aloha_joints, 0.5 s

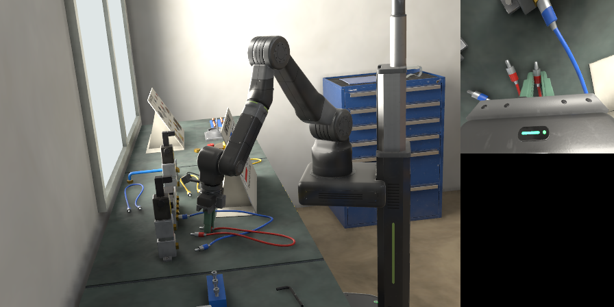R joints -63 54 84 -13 39 76, 396 444 14, 15 -1 -99, -6 -100 0, 14. Torso joints 504. Base. Camera -164 1883 678, 30 -92 -27, -95 -29 -8
[-1.095, 0.944, 1.467, -0.228, 0.680, 1.326, 0.13, 0.504, 0.000, 0.000, 0.000]

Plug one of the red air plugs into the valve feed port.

[-0.957, 0.858, 1.343, 0.039, 0.901, 0.935, 0.00, 0.504, 0.000, 0.000, -0.001]
